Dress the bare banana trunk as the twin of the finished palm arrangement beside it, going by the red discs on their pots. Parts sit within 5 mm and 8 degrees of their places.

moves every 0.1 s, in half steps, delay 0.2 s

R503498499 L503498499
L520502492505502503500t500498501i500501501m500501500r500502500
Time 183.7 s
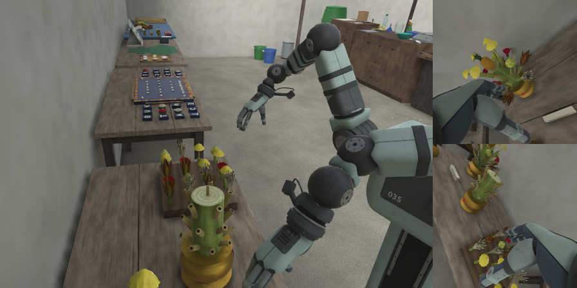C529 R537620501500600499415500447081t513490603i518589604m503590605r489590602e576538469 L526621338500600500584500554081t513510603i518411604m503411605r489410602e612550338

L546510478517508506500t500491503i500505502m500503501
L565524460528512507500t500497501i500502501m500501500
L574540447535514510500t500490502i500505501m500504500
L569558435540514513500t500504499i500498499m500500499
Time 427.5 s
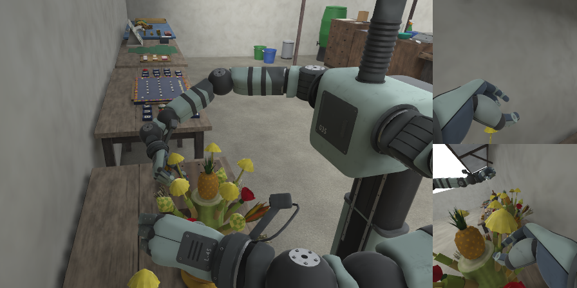C529 R479625420582544464460499408005t513527604i513550606m506538553r492537546e506579500 L482579326452550572584549522016t513481604i513441605m506464562r491467555e595559310

Rt500493500i499508500m500499502r500499502
Rt500491500i500510499m500499503r500498505
Rt500493500m500499506r500498506
Rt500497500i500504500m500500503r500498506
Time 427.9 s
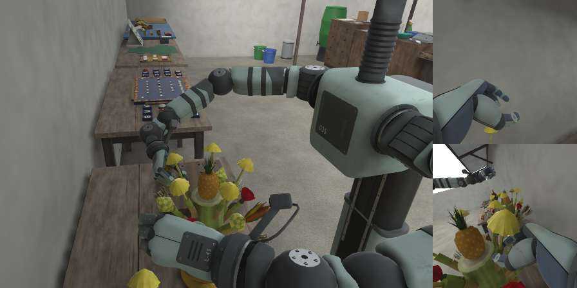C529 R479625420582544464460499408013t513522604i513556606m506537554r492536548e506579500 L482579326452550572584549522016t513481604i513441605m506464562r491467555e595559310

R498498504m500499506r500499504
R484490510r500500503
R469480518m500500504r500500502
R456474528500504500500
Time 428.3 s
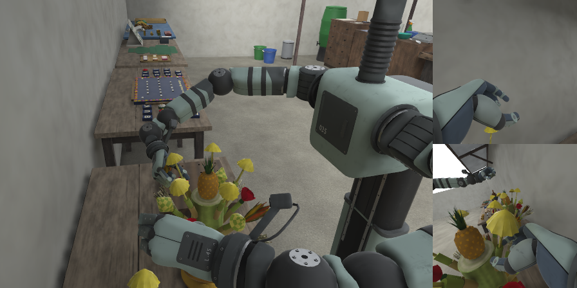C529 R478624421582544464460499408017t513519604i513560606m506536560r492534554e506579499 L482579326452550572584549522016t513481604i513441605m506464562r491467555e595559310

R445474540499508497500
R449486569497520492500
R459502596497532488500
R468516618498540486500
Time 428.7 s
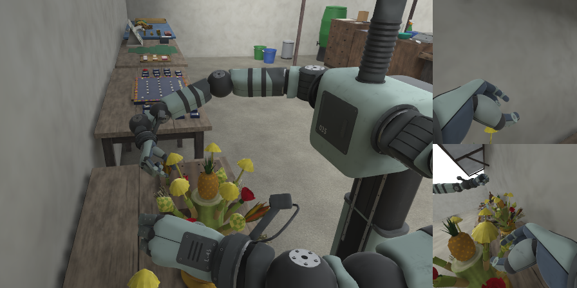C529 R467620429581541457453500412017t513519604i513560606m506537562r492534555e506580499 L482579325452550572584549522016t513481604i513441605m506464562r491467555e596559310

R478526625499542488500
R485530624502540492500
R489534621505540494500
R490536619506538496500
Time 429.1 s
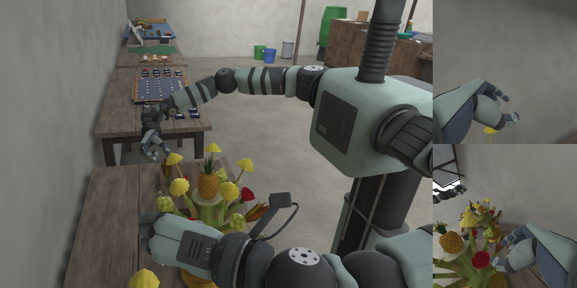C529 R460625455567534434429505430017t513519604i513560606m506537562r492534555e514583519 L482579326452551572584549522016t513481604i513441605m506464562r491467555e596559310

R491536617507536499500
R492538618508536502500
R492538618512534503500
R495542617513534504500
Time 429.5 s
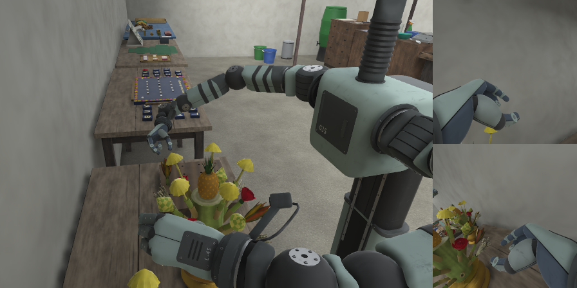C529 R457633480547537420412509453017t513519604i513560606m506537562r492534555e524585533 L482579326452551572584549522016t513481604i513441605m506464562r491467555e595559310

R495542613515534505500
R496546611517532506500
R497548609519530507500
R498556607523530509500
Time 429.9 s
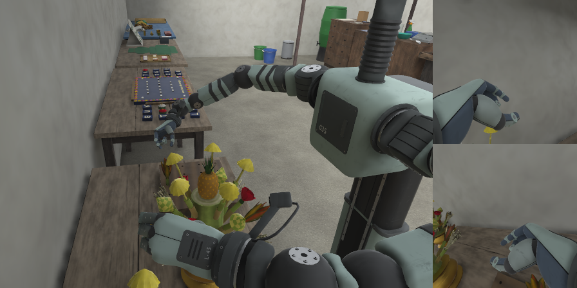C529 R455643505524548416403510478017t513519604i513560606m506537562r492534555e532586540 L482579326452551572584549522016t513481604i513441605m506464562r491467555e595559310

R499562599523528511500
R502578579526526510500
R504594553528524511500
R504598511523516509500
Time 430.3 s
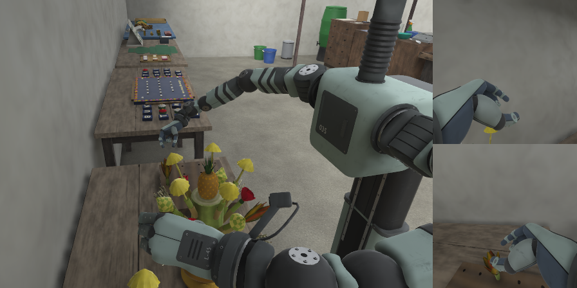C529 R454658527503563423400505500017t513519604i513560606m506537562r492534555e535592542 L482579326452551572584549522016t513481604i513441605m506464562r491467555e595559310

R504590473515510505500
R501576452510506502500e496540476
R501562447505504503500
R501548452502502501500
